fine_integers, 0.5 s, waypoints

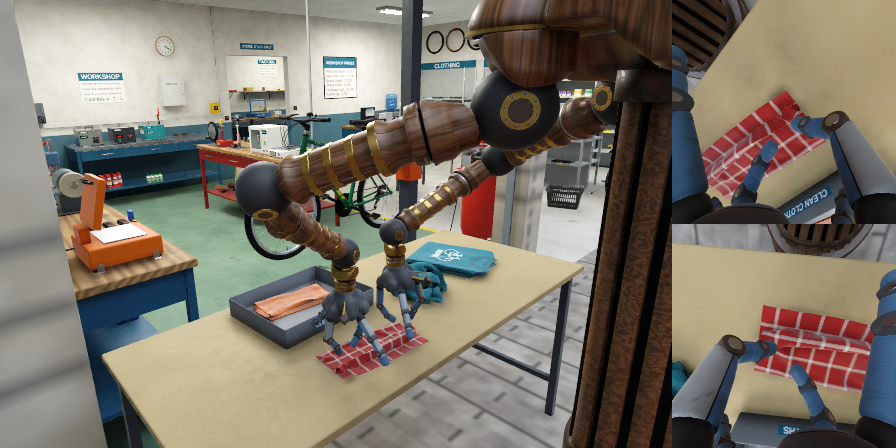R 575 -82 85, -7 -8 -99, 63 77 -11, 35, tips 0 -28 179, 146 0 158, 0 27 179, -146 0 158. L 574 157 80, 0 0 -100, -2 100 0, 35, tips 0 28 179, 146 0 157, 0 -27 179, -144 0 159. Base. Camera -267 910 789, 72 -62 -29, -66 -75 -3
57516,-8210,8484,-10408,-29178,1565,3518,0,-2754,17871,14582,-3,15763,24,2724,17907,-14592,2,15767,57367,15717,8035,-353,31378,-62,3531,0,2755,17898,14592,5,15723,-6,-2736,17873,-14413,-1,15932,0,0,0

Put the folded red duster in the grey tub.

57290,-7867,10511,-9414,-29964,-28,3500,0,-2744,17867,14613,-3,15734,27,2725,17927,-14618,2,15778,57740,15865,10103,44,31411,-44,3567,0,2798,17884,14538,5,15771,6,-2808,17878,-14637,-1,15714,-9,5,-2
